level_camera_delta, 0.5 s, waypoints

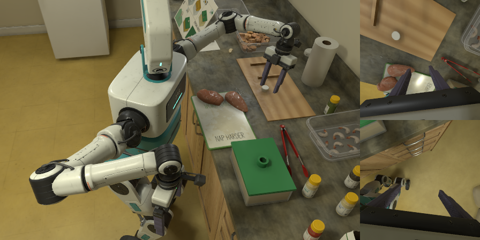R -16 889 486, 0 100 0, -34 0 -94, 128. L 414 898 1103, -14 98 -14, 66 -2 -75, 60. Base. Camera 1048, 1 71 70, 100 -2 0

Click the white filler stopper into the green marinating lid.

R500500500500500500500 L527515613496486506500 B500500500
